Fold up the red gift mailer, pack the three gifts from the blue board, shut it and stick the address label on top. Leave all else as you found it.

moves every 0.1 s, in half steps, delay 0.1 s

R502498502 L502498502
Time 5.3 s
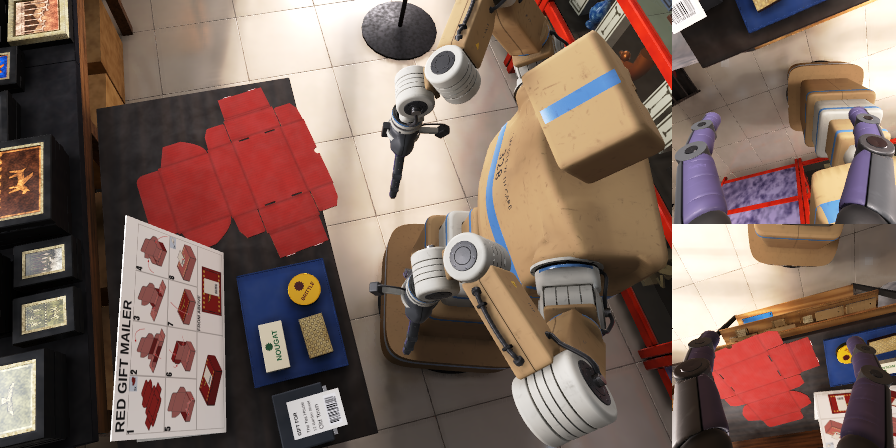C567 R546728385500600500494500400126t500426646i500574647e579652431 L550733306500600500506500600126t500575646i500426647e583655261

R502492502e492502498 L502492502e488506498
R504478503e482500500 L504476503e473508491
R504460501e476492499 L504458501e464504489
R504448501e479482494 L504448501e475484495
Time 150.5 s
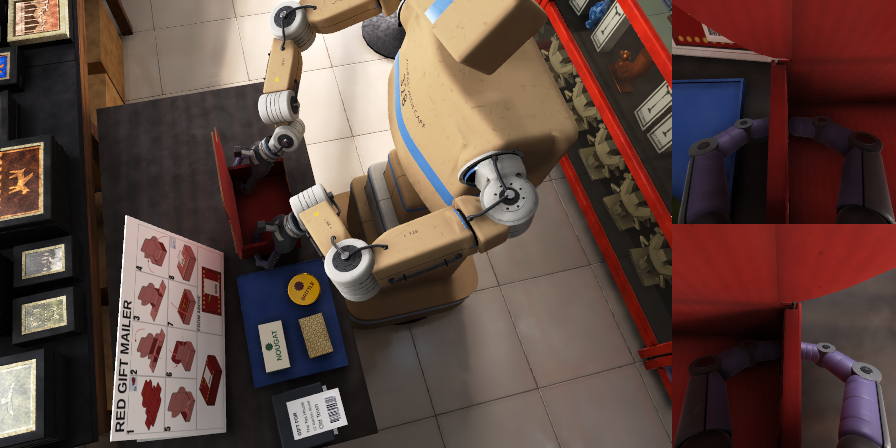C567 R450793407436576485477500597009t500489629i500515630e490721471 L466792355432571480474502596009t500512629i500487630e524714320

Rt500493500i500504500 Li500490500
R504496502 Lt500505500
R518480505i500499500 L519480503
R546448512 L546448512
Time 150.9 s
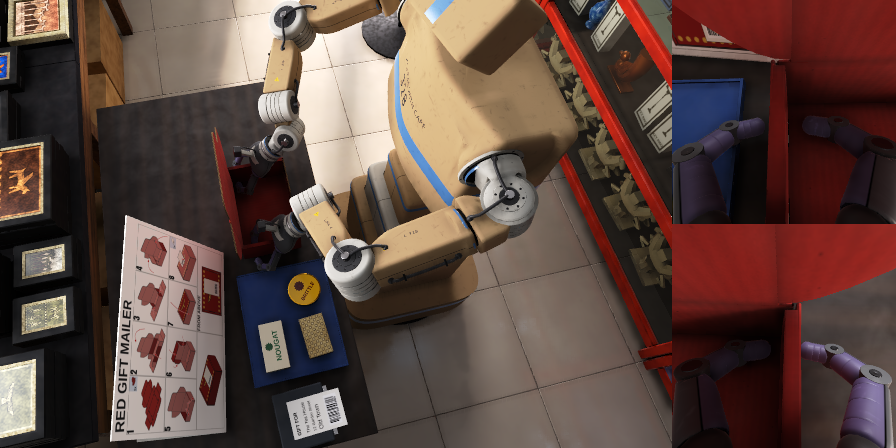C567 R450793407436576485477500597025t500480630i500521630e490721471 L466792355432571481474501597034t500525630i500475630e524714320

R558422516495502497500e493478492 L559424512507498499500e483456518
R552414522488510489500e470408484 L559422501517490494500e469400515
R538418535482520479500e462366498 L553432479524480486500e481382489
R526426548477530467500e470370538 L546448466530474478500e504396452
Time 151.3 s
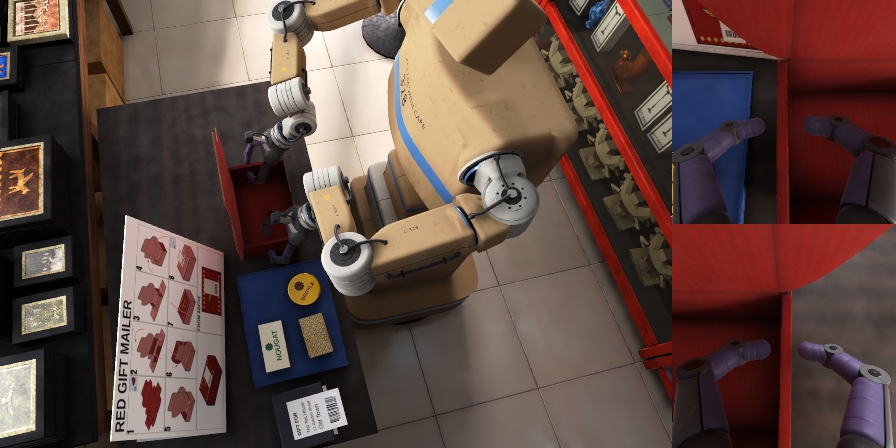C567 R460781409438577482478506597024t500480630i500520630e488714470 L476780356433573484472496596034t500525630i500475630e522706321

R519430552471536457500e484390575 L541458459540468474500e527406426
R514430549468540450500e497400592 L539464458548456471500e542430411
R505430541467544448500e508416593 L538470459552444472500e551460412
R490432531465548447500e513446580 L533480461551432473500
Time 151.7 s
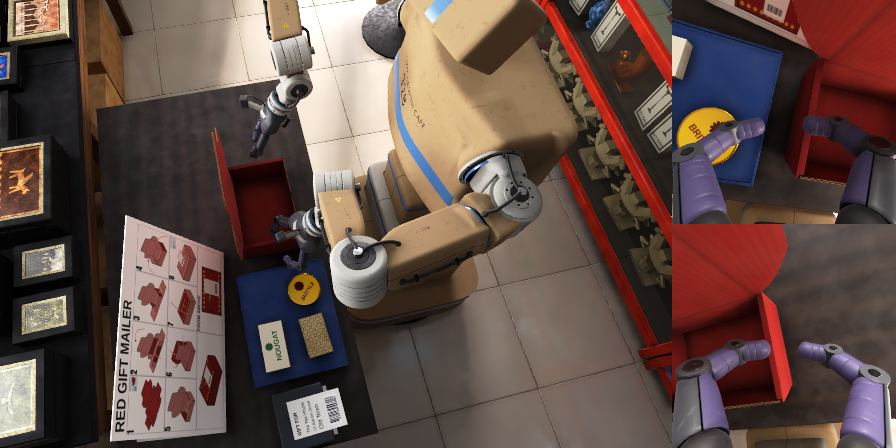C567 R464767419455587478505527596024t500480630i500520630e484691482 L485772349449586492450478584034t500525630i500475630e525687309

R473434520466554445500 L528490465548424479500
R455436512467560443500 L525498468543418480500
R443440503471566441500 L523504471540416481500
R439444499474566440500e499480477 L519508474534416484500
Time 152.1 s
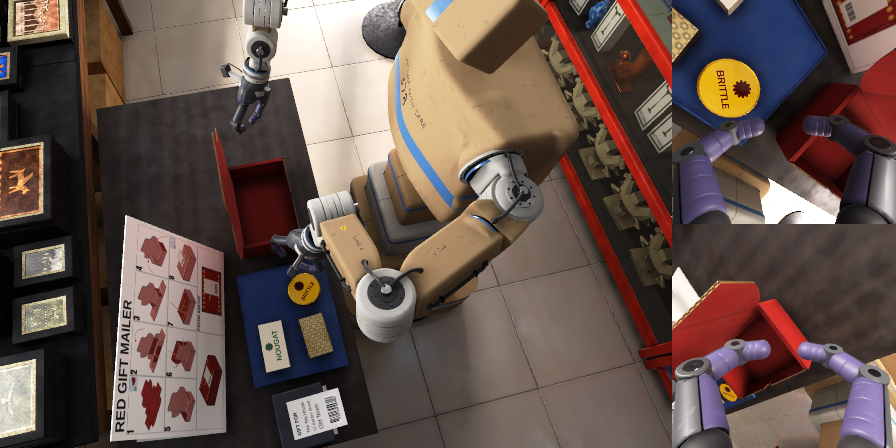C567 R460754423480593469552537577024t500480630i500520630e486683496 L491771342465594501413467536034t500525630i500475630e534686295

R440446497479566438500e496468454 L518512476531416485500
R442448498484562438500e497458423 L518512480527420485500
R447452496488556443500e499460399 L515512481524422486500
R464464499493538467500 L516514479522418485500
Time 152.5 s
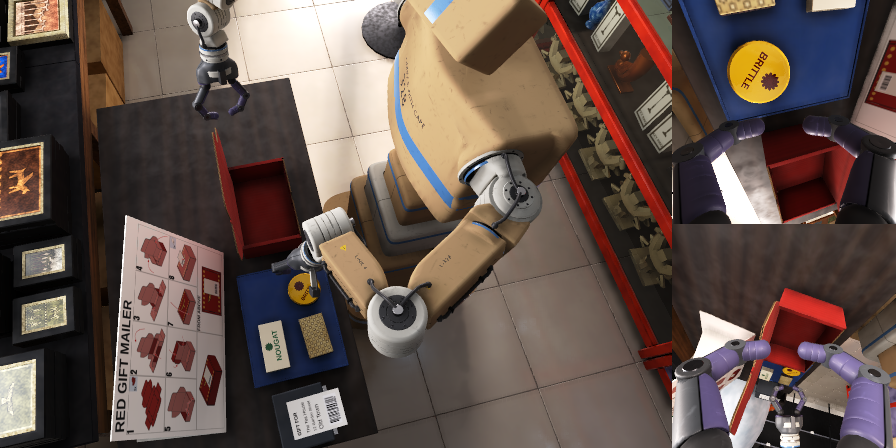C567 R448744423505591459591513539024t500480630i500520630e486677488 L495773337474596505406476475034t500525630i500475630e539690290

R487480499497516489500 L516514479521414487500
L517514482519414486500
L514512483518420485500
R504498502 L508508489512448491500
